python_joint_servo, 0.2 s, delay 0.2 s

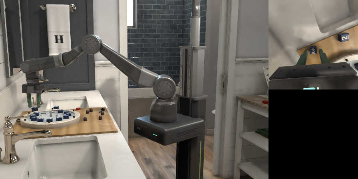R joints 38 66 34 0 80 95, 586 -496 950, 0 0 -100, -73 68 0, 41. Torso joints 488. Base. Camera 1070 1091 1315, -59 -79 -17, -80 60 0
arm.servo_j([0.666, 1.152, 0.599, 0.001, 1.389, 1.653])
arm.gripper.move(0.041)
torso.move(0.488)
base.move(0.000, 0.000, 0.000)

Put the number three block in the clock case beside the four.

arm.servo_j([0.667, 1.161, 0.611, 0.001, 1.369, 1.661])
arm.gripper.move(0.001)
